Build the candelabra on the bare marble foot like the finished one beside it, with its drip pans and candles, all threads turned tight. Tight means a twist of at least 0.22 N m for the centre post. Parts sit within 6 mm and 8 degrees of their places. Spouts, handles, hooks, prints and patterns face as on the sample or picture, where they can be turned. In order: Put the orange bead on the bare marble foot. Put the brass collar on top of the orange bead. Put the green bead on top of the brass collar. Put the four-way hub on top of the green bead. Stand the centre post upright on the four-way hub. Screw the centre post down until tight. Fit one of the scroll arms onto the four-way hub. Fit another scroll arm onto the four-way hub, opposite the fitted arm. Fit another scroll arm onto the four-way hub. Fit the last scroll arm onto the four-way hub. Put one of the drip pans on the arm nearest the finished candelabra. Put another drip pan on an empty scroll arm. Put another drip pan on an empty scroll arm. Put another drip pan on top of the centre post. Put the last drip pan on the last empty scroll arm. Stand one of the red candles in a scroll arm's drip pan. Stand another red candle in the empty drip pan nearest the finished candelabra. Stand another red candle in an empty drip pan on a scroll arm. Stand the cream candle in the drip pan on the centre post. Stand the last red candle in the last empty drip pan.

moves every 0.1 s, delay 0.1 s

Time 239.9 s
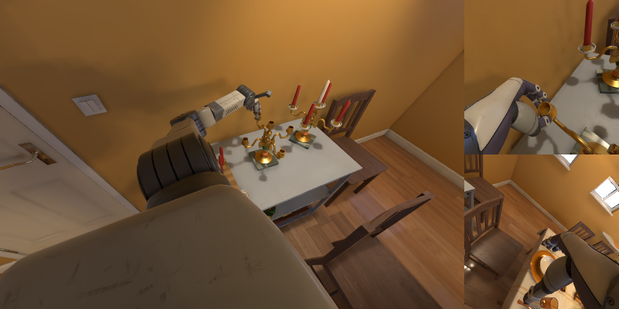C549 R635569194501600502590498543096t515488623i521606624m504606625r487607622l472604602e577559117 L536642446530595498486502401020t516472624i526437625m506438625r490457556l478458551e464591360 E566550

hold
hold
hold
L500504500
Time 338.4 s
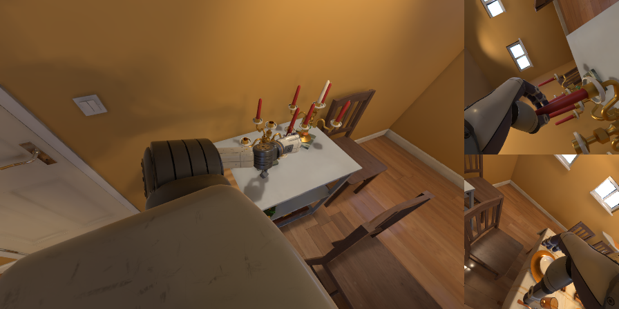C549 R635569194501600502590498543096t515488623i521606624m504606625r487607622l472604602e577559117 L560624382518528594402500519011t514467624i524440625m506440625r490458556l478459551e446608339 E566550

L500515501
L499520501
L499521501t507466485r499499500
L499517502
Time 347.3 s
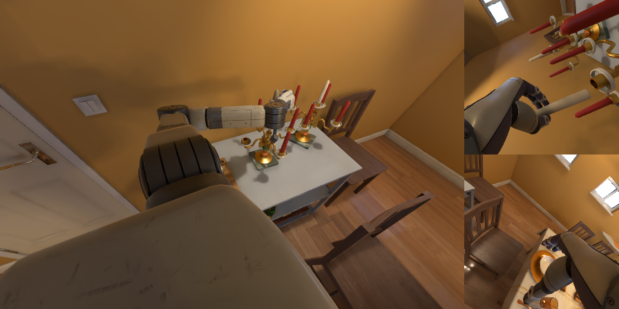C549 R635569194501600502590498543096t515488623i521606624m504606625r487607622l472604602e577559117 L549600414475530592403499474014t515469624i524440626m506440625r490457556l478458551e455586360 E566550

hold
hold
hold
hold
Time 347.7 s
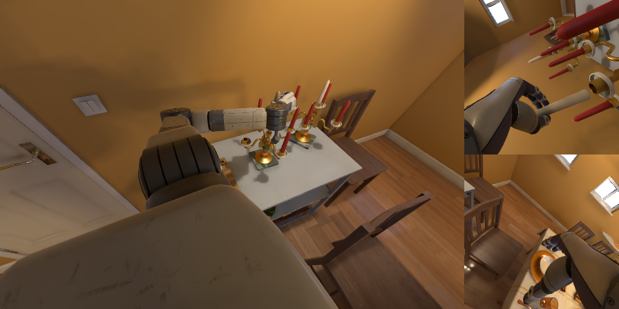C549 R635569194501600502590498543096t515488623i521606624m504606625r487607622l472604602e577559117 L549601414475530592403500474014t515469624i524440626m506440625r490457556l478458551e455586360 E566550

hold
L501504501499500497500
L502507501498500496500
L501507501
hold
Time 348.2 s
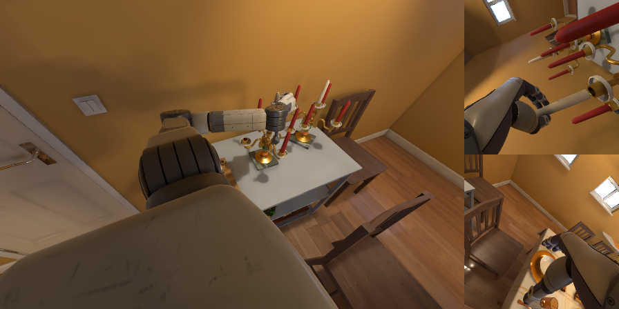C549 R635569194501600502590498543096t515488623i521606624m504606625r487607622l472604602e577559117 L549603414476533592403503474014t515469624i524440626m506440625r490457556l478458551e455588359 E566550

L500501500500500499500
hold
hold
hold
L499504500500500501500
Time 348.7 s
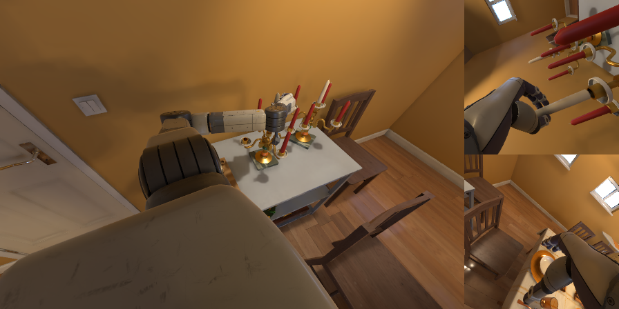C549 R635569194501600502590498543096t515488623i521606624m504606625r487607622l472604602e577559117 L549603414477533592403504474014t515469624i524440626m506440625r490457556l478458551e455588359 E566550

L499508500
L499508500
hold
hold
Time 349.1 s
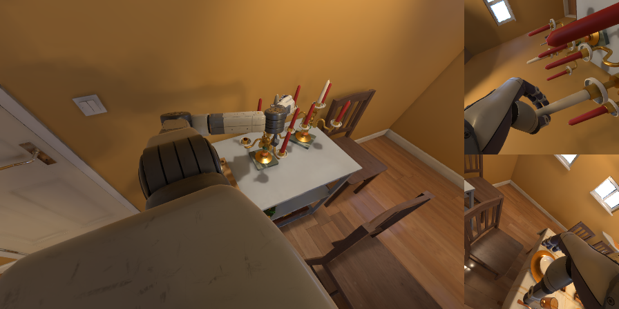C549 R635569194501600502590498543096t515488623i521606624m504606625r487607622l472604602e577559117 L549605414476532592403503474014t515469624i524440626m506440625r490457556l478458551e455589359 E566550

L500503500t502488496i498507497m500506497r500500501
L500505501t503477492i497512496m499511495r500501502l500500501
L500506501t505466485i497518493m499516492r500501501
L500506500i497518493
L500506500t506466485m499516492r500499499
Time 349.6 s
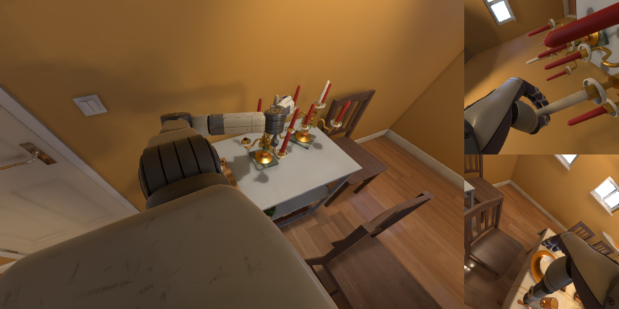C549 R635570194501600502590498543096t515488623i521606624m504606625r487607622l472604602e577559117 L549606414477532592403503474012t514468624i524441626m507441625r490458557l478458552e455589358 E566550

Ll500500499
Lt506466484
hold
hold
L500509501
